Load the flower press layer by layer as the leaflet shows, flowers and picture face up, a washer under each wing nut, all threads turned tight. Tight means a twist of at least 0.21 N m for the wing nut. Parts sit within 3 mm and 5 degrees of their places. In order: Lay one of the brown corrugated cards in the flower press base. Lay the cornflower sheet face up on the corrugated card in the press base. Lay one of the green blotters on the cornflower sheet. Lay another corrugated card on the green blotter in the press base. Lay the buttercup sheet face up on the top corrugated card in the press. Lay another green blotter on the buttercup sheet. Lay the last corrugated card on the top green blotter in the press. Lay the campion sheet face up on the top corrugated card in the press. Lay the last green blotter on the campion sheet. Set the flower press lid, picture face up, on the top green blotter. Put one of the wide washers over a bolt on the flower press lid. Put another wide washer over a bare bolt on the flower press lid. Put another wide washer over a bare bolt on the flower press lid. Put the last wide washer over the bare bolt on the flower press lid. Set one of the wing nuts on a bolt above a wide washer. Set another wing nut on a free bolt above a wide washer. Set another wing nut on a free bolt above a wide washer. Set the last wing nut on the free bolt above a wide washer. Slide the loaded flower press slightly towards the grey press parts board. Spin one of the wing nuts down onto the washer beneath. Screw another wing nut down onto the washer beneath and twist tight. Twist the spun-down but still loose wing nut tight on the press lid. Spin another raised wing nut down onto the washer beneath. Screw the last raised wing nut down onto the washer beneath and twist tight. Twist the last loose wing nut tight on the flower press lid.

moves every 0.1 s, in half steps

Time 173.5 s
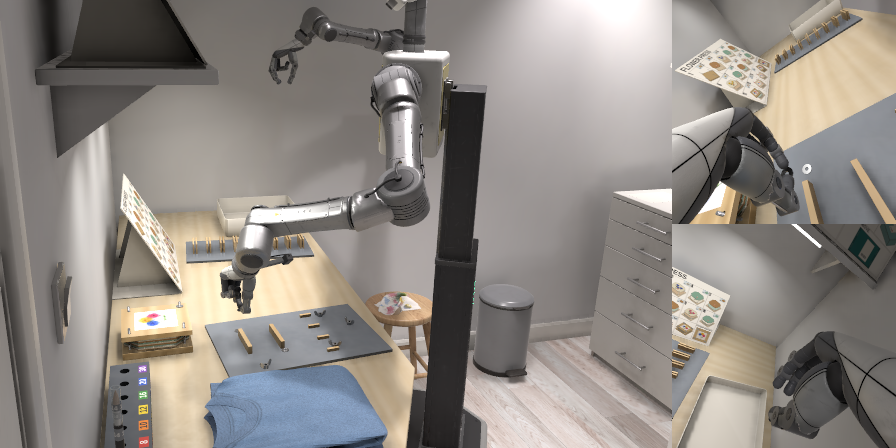C517 R456554848500600501400500506022t515532634i526570636m507570635r489543571e559523885 L447670616497600505552506415002t517463623i519437625m507452573r489455564e539589589

L418482462500482500500
L420482463499482502500
L420480463499482502500t500496498
L422482464499482502500t500495498i500505497
L430494469499482502500t500494498i500506497m500500499r500500499
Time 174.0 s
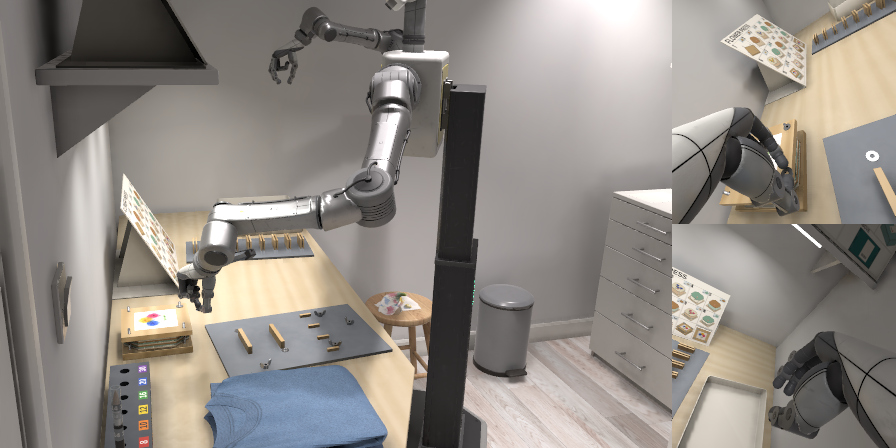C517 R456554848500600501400500506022t515532634i526570636m507570635r489543571e560523885 L424666606496600506566507425002t517463622i519437625m507452573r489455564e522591592

L445506476499484502500t500494498i501507497m500500498
L469506487497490501500t500494498r500499498
L491502497497496501500t500494498m500500498
Lt500494498i501506497
Lt500496499i501505498m500500501r500500501
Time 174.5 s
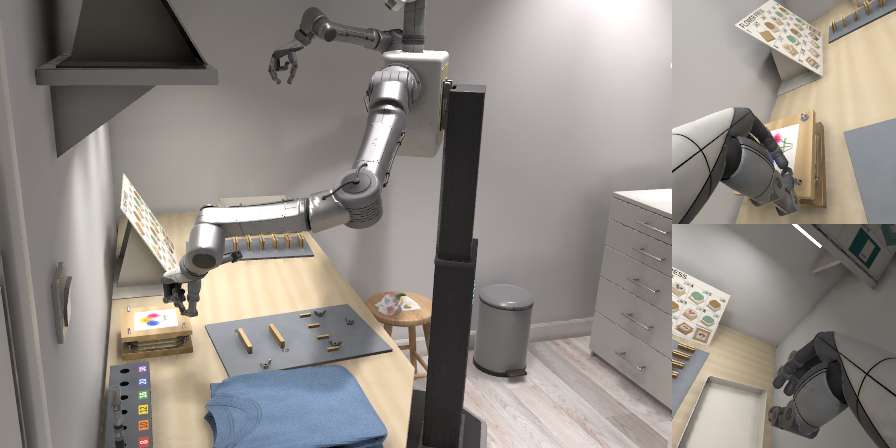C517 R456554848500600501400500506022t515532634i526570636m507570635r489543571e560523885 L415667602496600505572506430002t517463623i519437625m507452570r489454562e516593594

Lt500496499r500501502
Lt500496499m500500502
Lt500496499m500500502
hold
L502506501
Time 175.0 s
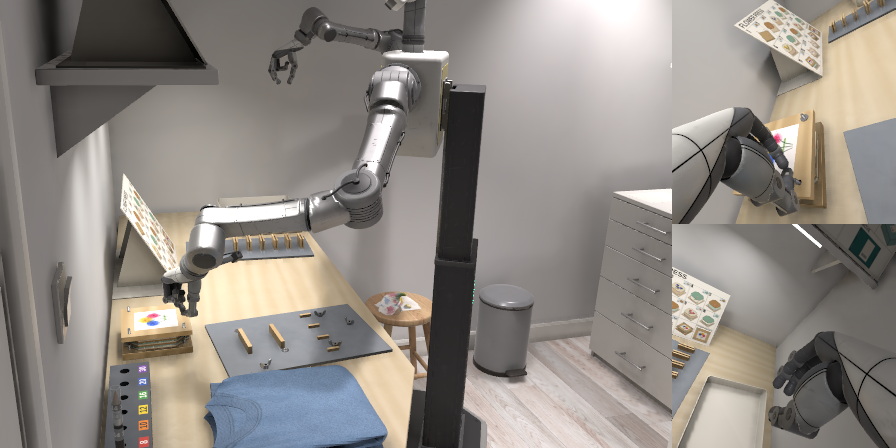C517 R456554848500600501400500506022t515532634i526570636m507570635r489543571e560523885 L415667602495600504571506430002t517463623i519437625m507452573r489455564e516593594

L502520501500498500500
L500526500
L497518501
L497508503
Lt500495498r500500501
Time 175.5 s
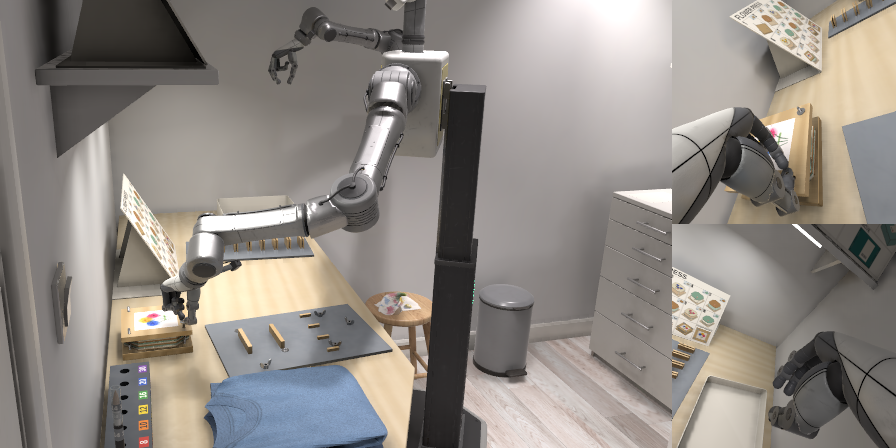C517 R456554848500600501400500506022t515532634i526570636m507570635r489543571e560523885 L415672603496600505572506431002t517463623i519438625m507452573r489455564e514596596

hold
L503496499
hold
L500500500
L499502502
